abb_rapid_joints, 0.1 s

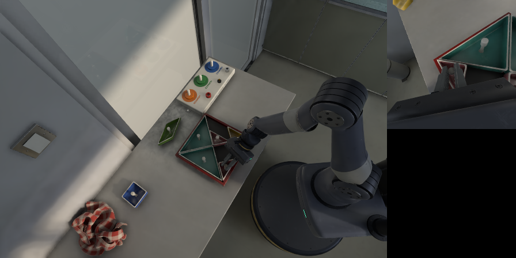R joints 37 37 111 75 45 46, 470 -119 68, 58 41 -70, 57 -82 0, 15. Torso joints 483. Base. Camera 515 139 1006, 8 -43 -90, -99 5 -11
MoveAbsJ [37.1,37.5,110.6,74.7,44.8,45.8], vmax, fine, tool0;
g_MoveTo 14.5;
Set_torso [482.8];
Set_base [0.0,0.0,0.0];

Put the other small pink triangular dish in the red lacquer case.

MoveAbsJ [36.8,38.0,110.7,75.6,44.6,44.9], vmax, fine, tool0;
g_MoveTo 0.0;
Set_base [-0.2,-0.2,0.0];
